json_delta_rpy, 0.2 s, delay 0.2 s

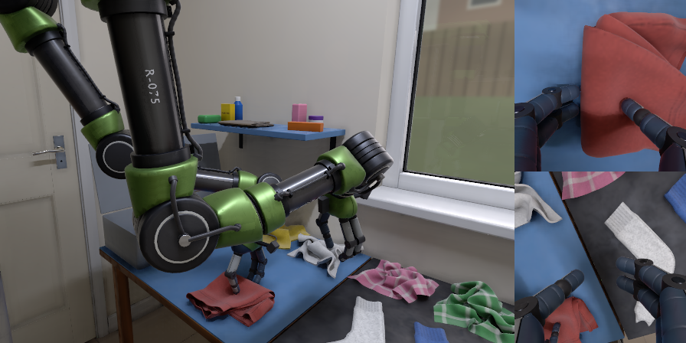R 486 -299 151, 17 0 -99, -34 -94 -6, 35, tips 0 -27 145, 12 26 146, -12 25 146. L 397 -105 27, -5 0 -100, -100 -4 5, 46, tips 0 32 145, 12 -31 147, -12 -31 147. Base. Camera -126 -588 467, 74 64 -22, 65 -76 1

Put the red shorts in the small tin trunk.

{"right": {"grip": 0.27}, "left": {"position": {"x": -0.1, "y": -0.8, "z": -3.2}}}
